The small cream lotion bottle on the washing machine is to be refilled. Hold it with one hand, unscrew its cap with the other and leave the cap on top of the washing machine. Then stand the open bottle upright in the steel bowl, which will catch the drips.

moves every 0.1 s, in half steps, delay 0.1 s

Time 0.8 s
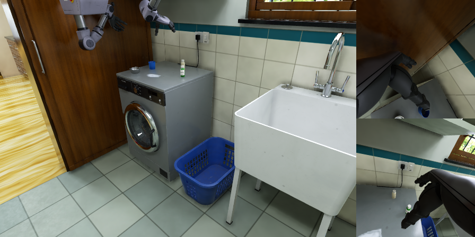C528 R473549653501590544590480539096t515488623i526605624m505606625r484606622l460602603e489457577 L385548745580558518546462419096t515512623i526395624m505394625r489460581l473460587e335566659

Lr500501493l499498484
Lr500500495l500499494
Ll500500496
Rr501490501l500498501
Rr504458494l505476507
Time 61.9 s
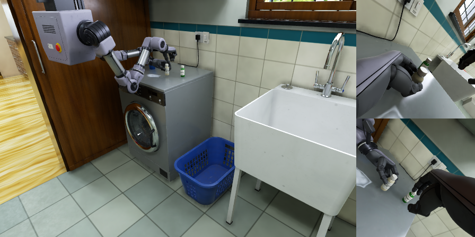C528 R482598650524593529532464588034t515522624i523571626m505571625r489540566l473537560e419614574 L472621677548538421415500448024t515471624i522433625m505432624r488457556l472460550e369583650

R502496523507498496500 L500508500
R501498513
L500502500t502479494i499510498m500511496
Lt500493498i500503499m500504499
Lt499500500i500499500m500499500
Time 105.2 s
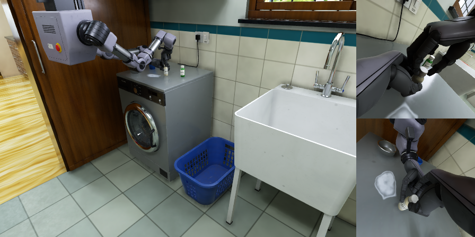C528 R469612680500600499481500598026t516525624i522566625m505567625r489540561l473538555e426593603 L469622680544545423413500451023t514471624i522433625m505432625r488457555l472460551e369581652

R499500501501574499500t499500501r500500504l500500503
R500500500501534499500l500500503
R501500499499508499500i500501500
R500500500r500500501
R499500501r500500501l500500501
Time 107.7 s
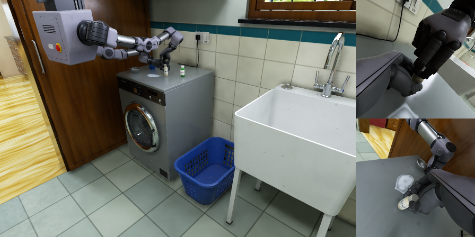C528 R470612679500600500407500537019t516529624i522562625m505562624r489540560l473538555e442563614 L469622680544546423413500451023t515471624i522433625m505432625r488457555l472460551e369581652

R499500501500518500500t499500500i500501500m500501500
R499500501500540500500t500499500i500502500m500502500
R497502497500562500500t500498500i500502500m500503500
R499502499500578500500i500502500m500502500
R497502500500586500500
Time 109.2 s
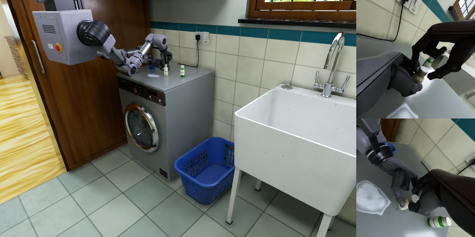C528 R470612680500600500529500596028t515525624i522568626m505568625r489540566l473538559e414597604 L469622680544546423413500451023t515471624i522433625m505433625r488457555l472460551e369581652

R497500500t500503501i500495500m500495500
R499500501t500504501i499494500m500495500
Rt500505500i499494500m500495500
R499500501500498500500t500506500i500495500m500495500
R500500500500496500500t500504499i500498499m500498499
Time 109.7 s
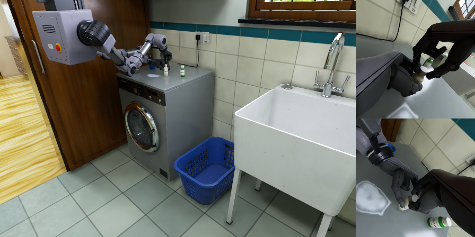C528 R469612680500600500528500596019t515528625i522561626m505562626r489540566l473538559e414597604 L469622680544546423413500451023t515471624i522433625m505433625r488457555l472460551e369581652

R500500500500494500500t501512497i500495498m500495498r500500498l500500498
R500502500500476500500t502520493i499492497m500492496r500500497
R499500499500450500500t502522492i499491496m500491495l500500497
R501500499500424500500t502522492i499490496m500489495r500500497
R501500499499402501500t501521493r500500497l500500498
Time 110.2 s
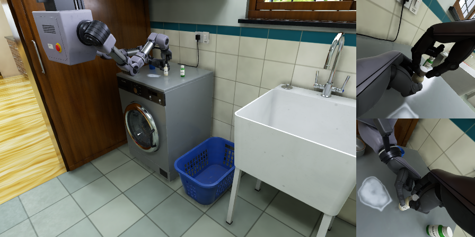C528 R469612680501600500495500600015t516531624i522560624m505562625r489540563l473538556e422595603 L469622680544546423413500451023t515471624i522433625m505432625r488457555l472460551e369581652

R501498499500392503500i499490497l500500498
R501498499501390501500r500500497l500500498
R501498499501404501500
R501498499501422501500r500501497l500501498
R500500500501432501500 Lt504464484i498521493m500520492
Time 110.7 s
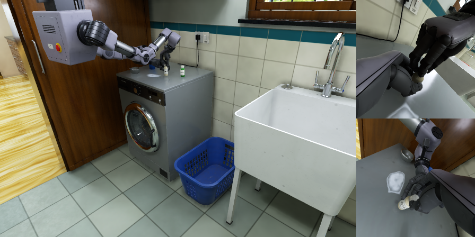C528 R469612680500600500420501560015t515531624i522559625m505562625r488541558l473538554e438576609 L469622680544546423413500450023t515471624i522433625m505432625r488457555l472460551e369581652

R500498500501444501500
R499496499500466500500i499491497r500501499l500501498
R499492499
R499488499t501520493r500501499
R499482501t501518494i499492498m500490496r500501499l500501499
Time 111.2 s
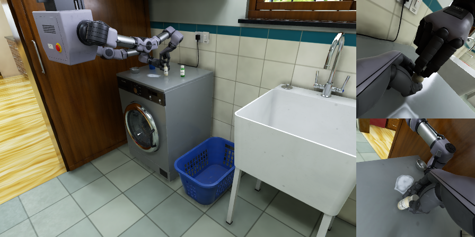C528 R470610679500600500407500537015t515531624i522559625m505562625r488542556l472539551e441563614 L469622680544546423413500451023t515471624i522433625m505432625r488457555l472460551e369581652

R499476501
R499478499
R499486499
hold
hold
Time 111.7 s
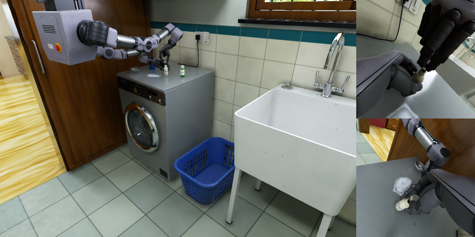C528 R469606680500600500407500537015t514531624i522559625m505562625r488543556l472540551e441563614 L469622680544546423413500451023t515471624i522433625m505432625r488457555l472460551e369581652

hold
hold
hold
R503500500500508500500
R507498502500514500500
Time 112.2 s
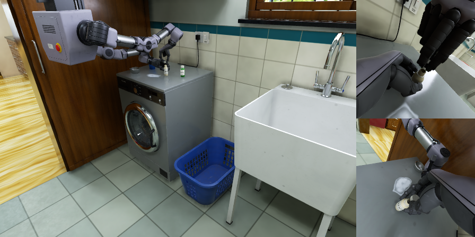C528 R470606680500600500408500539015t514531624i522559625m505562625r488543556l472540551e441563614 L469622680544546423413500451023t515471624i522433625m505432625r488457555l472460551e369581652

R511498503500522500500
R514498506500528500500
R514498506500534500500
R515498508500536500500
R517498507500538500500
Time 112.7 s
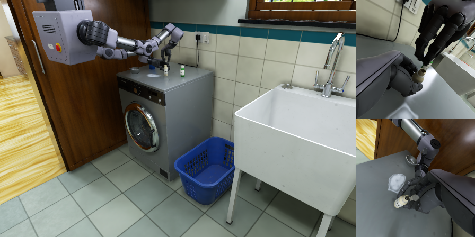C528 R473605681500600500421500561015t514531624i522559625m505562625r488543556l472540551e442569611 L469622680544546423413500451023t515471624i522433625m505432625r488457555l472460551e369581652

R518500508500538500500
R517500507500538500500
R515500508501538501500
R515502508500538500500
R515504508500538500500
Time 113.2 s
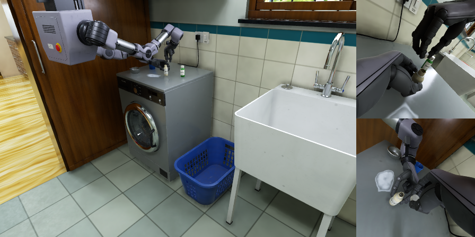C528 R478605683500600500447500585015t514531624i522559625m505562625r488543556l472540551e440576608 L469622680544546423413500451023t515471624i522433625m505432625r488457555l472460551e369581652

R514506506501538499500
R514508506501538499500
R514512506500538500500
R514516506500538500500
R514524506500536500500
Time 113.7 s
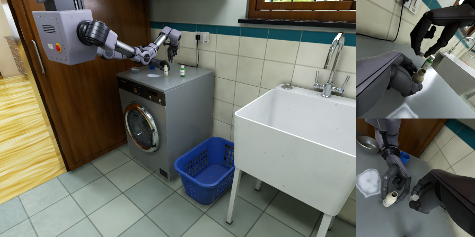C528 R482607685499600500479500598015t514531624i522559625m505562625r488543556l472540551e437582607 L469622680544546423413500451023t515471624i522433625m505432625r488457555l472460551e369581652

R514532506499536499500t503519494i499492497m500489495
R512548505499536499500
R510562505501534499500t503520493
R507570502501524499500t503521493i499491497m500488495
R504566502500514500500
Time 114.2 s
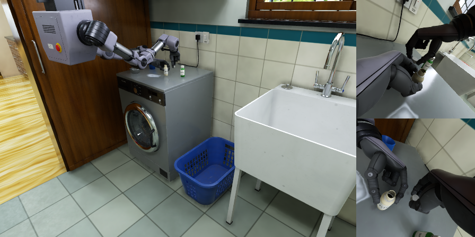C528 R485620687500600500509500600015t515531624i522559625m505562625r488543556l472540551e432588605 L469622680544546423413500451023t515471624i522433625m505432625r488457555l472460551e369581652

R501556501t502521493
R500542500
R499528499500500497500
R499518499
R497510500
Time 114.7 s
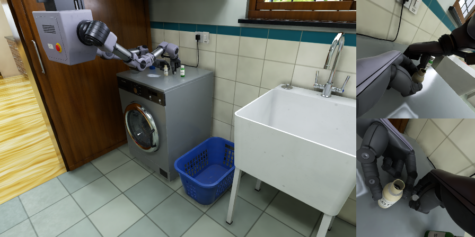C528 R485630687500600500512500599015t515531624i522559625m505562625r488543556l472540551e431590604 L469622680544546423413500451023t515471624i522433625m505432625r488457555l472460551e369581652

R500506500t501516495i499493497m500491496
Rt500506499i500498499m500497499
Rt500499500i500501500m500501500
hold
Rt500499500i500501500m500501500
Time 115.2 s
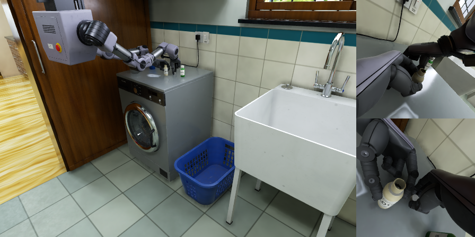C528 R485630687500600500512500599018t516530624i522561625m505563626r488543556l472540551e431590604 L469622680544546423413500451023t515471624i522433625m505432625r488457555l472460551e369581652

Rt500499500
Rt500497500i500503500m500503500
Rt500492500i501509500m500507500r500499503l500499502
Rt499490500i501511500m500509500r500499505l500499504
Rt499490500i501511500m500508500r500499505l500499505
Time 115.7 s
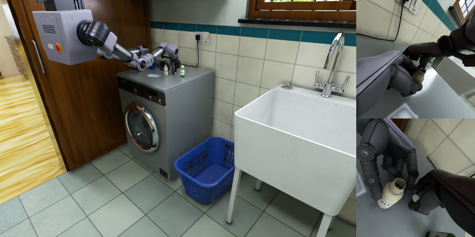C528 R485631687501600500512500599029t516525624i522568625m505569625r488542558l472539552e431590604 L469622680544546423413500451023t515471624i522433625m505432625r488457555l472460551e369581652

Rt499493500i501508500r500499506l500499505
Rm500503500r500499505l500499504
Rt500501500i500502500m500501500r500499505l500499504
Rt501510499i500496500m500496499r500499501l500499502
Rt501518497i499492499m500492498r500500497l500500498
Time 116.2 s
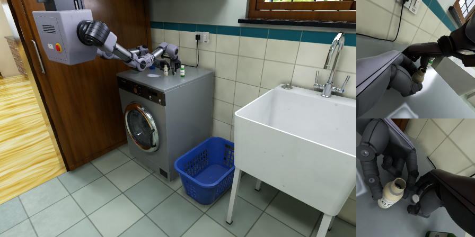C528 R485631687501600500512500599038t515521624i523574625m505573625r489540566l473538559e431590604 L469622680544546423413500451023t515471624i522433625m505432625r488457555l472460551e369581652

Rt502523494i499489498m500490497r500500497
Rt501517495i499490498m500492498r500500497
Rt499488503i500503501m500503502r500499503l500500503
Rt498484504i501506502m500504502
Rt499482504i501508503m500504502
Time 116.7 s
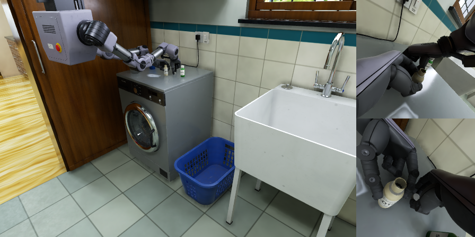C528 R485631687501600500511500599025t515528623i522568625m505569625r489540565l473538559e431590604 L469622680544546423413500451023t515471624i522433625m505432625r488457555l472460551e369581652

Rt499488502
R497502497t500491501i500504501m500501500
R499486499t500493500i500505500m500501499
R500464500t500496500
R504438499504500499500t500503499i500501499
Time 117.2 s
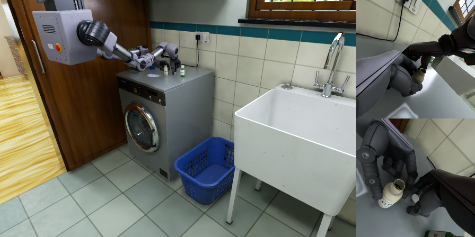C528 R485627687500600500512500599044t515515625i523575626m505572625r489540566l473538560e431589604 L469622680544546423413500451023t515471624i522433625m505432625r488457555l472460551e369581652

R509424492506502497500t500506499i500498499
R514420479509502495500t500506499
R517420468513502494500i500498500 L497502497
R516430456518502490500 L490488501
R516436446520502487500 L481472503500498500500
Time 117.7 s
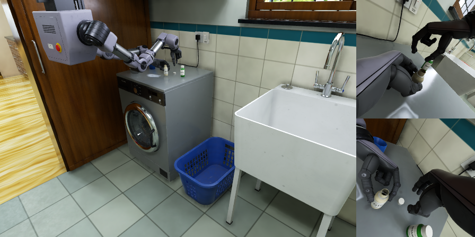C528 R489607681507599510513489599037t515521624i523573625m505572625r489540566l473538560e432592600 L468621680544546423413500451023t514471624i522433625m505432625r488457555l472460551e368583651

R510446437521502484500 L463458512500492500500
R505448434522500483500 L444456518500486500500t506463483m500521491
R496456436519498483500 L425460524500480500500
R490462444518498484500 L415468528499476499500
R491470457512498486500 L409474531499474499500
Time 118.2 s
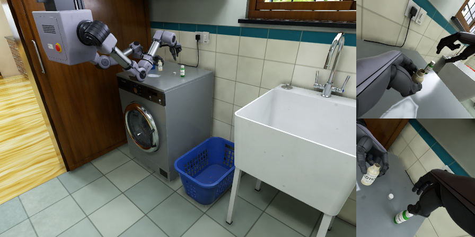C528 R490594666522593528509469595037t515521624i523572625m505572625r489540566l473538560e432604586 L454611686555546430421500439023t514471624i522433625m505432625r488457555l472460551e358600641

R492480470508498490500 L409482531499476499500
R495490486 L409486534500476500500
L406490533500474500500
L408494532499474501500
L409496531499476499500
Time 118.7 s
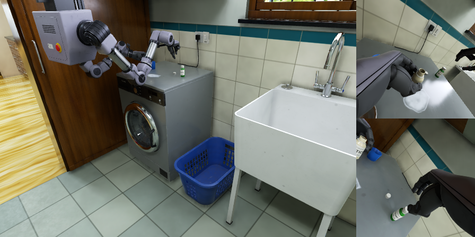C528 R489591662525591532507466594037t515521624i523572625m505572625r489540566l473538560e432606582 L430607695569546445438500422023t514471624i522433625m505432625r488457555l472460551e342612635

L408498532499476499500
L409502531500478500500
L418504528500482500500
L431504525500486500500
L447506521500490500500
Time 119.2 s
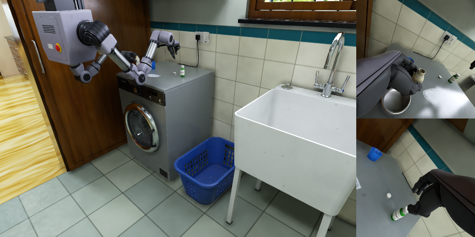C528 R489591662525592532507466594037t515521624i523572625m505572625r489540566l473538560e432606582 L408607703579546459453500412023t514471624i522433625m505432625r488457555l472460551e321618635

L464506514
L480504507
hold
hold
Lt507463483
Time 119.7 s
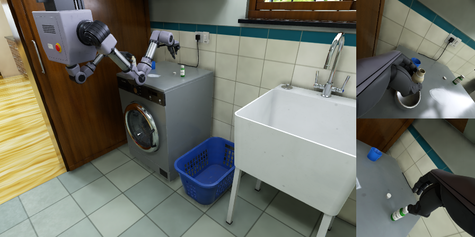C528 R489591662525591532507466594037t515521624i523572625m505572625r489540566l473538560e432606582 L403608705580546460455500411023t514471624i522433625m505432625r488457555l472460551e314618637

L500502500
L503510497501498504500
L506520495503498506500
L506530495504500507500
L502536496504500507500
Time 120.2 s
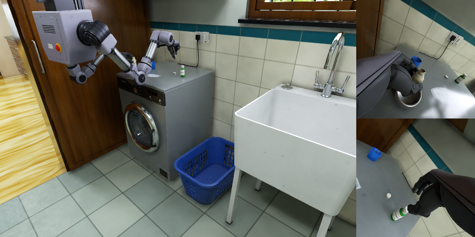C528 R489591662525591531507466594037t515521624i523572625m505572625r489540566l473538560e432606582 L404612705578549461456500410023t516471624i522433625m505433625r488457555l472460551e317619635

L499538499
L500534500
L501526499
L500518500
L500512500
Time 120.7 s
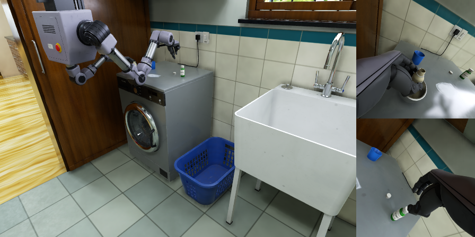C528 R489591662525591532507466594037t515521624i523572625m505572625r489540566l473538560e432606582 L404620704577551462456500410023t516471624i522433625m505433625r488457555l472460551e316619632

L500510500t503471489i499516495m500516494
Lt501490498i500506499m500506499
L500504500t499500500i500499500m500499500
Lt500500499
Lt500499500i500499500m500499500
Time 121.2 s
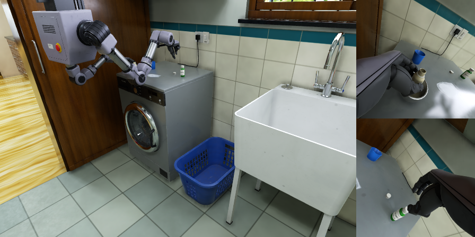C528 R489591662525591532507466594037t515521624i523572625m505572625r489540566l473538560e432606582 L404621705577551462456501410027t516474624i522432626m505432626r488457555l472460551e316619632

Lt500499500i500499500m500499500
Lt500501500i500497500m500497500
Lt499507500i501493500m500493500r500501503l500501502
Lt499511500i501491500m500491500r500501505l500501504
Lt499508500i501494500m500494500r500501505l500501504
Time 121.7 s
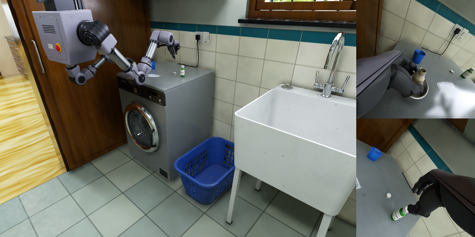C528 R489591662525591531507466594037t515521624i523572625m505572625r489540566l473538560e432606582 L404621704577551462456500410036t516478624i523426626m505426626r488458557l472460552e316620632

L500500500i500499500m500498500r500501505l500501505
Li500501500r500501505l500501504
Lr500501505l500501504
hold
hold
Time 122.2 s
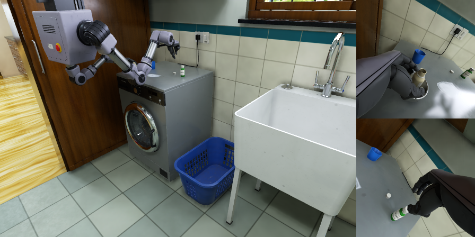C528 R489591662525591532507466594037t515521624i523572625m505572625r489540566l473538560e432606582 L404621704577551462456500410046t515484624i523423626m505423626r489460565l473462559e316620632

Lt500499500
hold
hold
L493492504t500502500i500498500m500498500
L483482508499500499500
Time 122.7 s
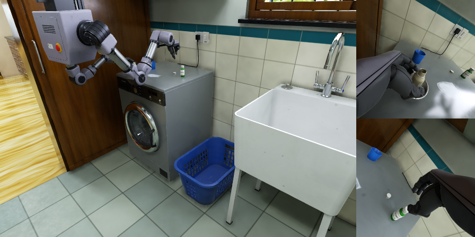C528 R489591662525591531507466594037t515521624i523572625m505572625r489540566l473538560e432606582 L403621705577551462456500410046t515483624i523423626m505422626r489460566l473462559e316619632

L474470513497500497500
L467462517499500496500
L464452519499500496500t500501500
L462444518497500494500
L470442514
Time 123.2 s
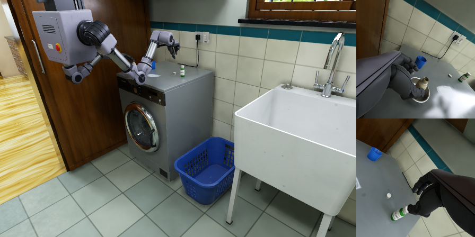C528 R489591662525591532507466594037t515521624i523572625m505572625r489540566l473538560e432606582 L395610709579548461456500410049t515485624i523421626m505421626r489460566l473462559e304617640

L478448512497502497500
L487458506
L493470504500500497500
L496484501
hold
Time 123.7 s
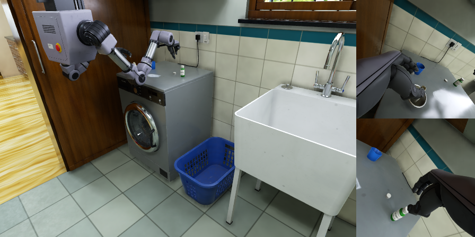C528 R489591662525591532507466594037t515521624i523572625m505572625r489540566l473538560e432606582 L391600710580546461456500410050t515486624i523421626m505421626r489460566l473462559e299614646

hold
hold
hold
hold
hold
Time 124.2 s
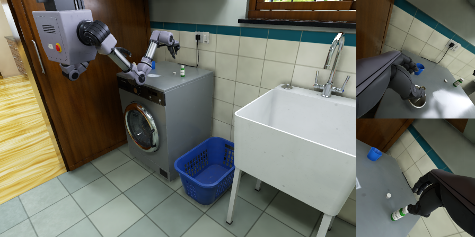C528 R489591662525591532507466594037t515521624i523572625m505572625r489540566l473538560e432606582 L391600711580546461456500410050t515486624i523421626m505421626r489460566l473462559e299614646

hold
hold
hold
hold
hold
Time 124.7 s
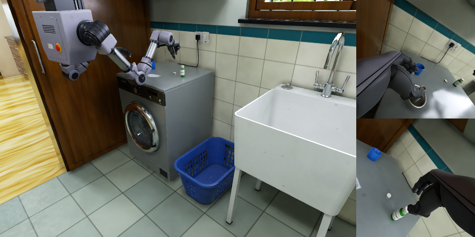C528 R489591662525591532507466594037t515521624i523572625m505572625r489540566l473538560e432606582 L391600711580546461456500410050t515486624i523421626m505421626r489460566l473462559e299614646

hold
hold
hold
hold
hold
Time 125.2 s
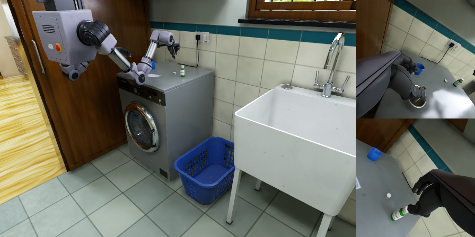C528 R489591662525591532507466594037t515521624i523572625m505572625r489540566l473538560e432606582 L391600711580546461456500410050t515486624i523421626m505421626r489460566l473462559e299614646

hold
hold
hold
hold
hold
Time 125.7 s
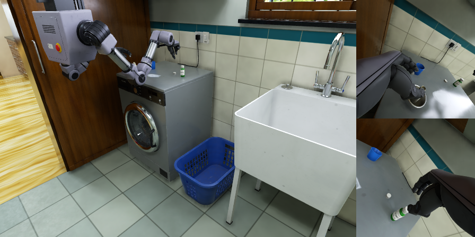C528 R489591662525591532507466594037t515521624i523572625m505572625r489540566l473538560e432606582 L391600711580546461456500410050t515486624i523421626m505421626r489460566l473462559e299614646

done
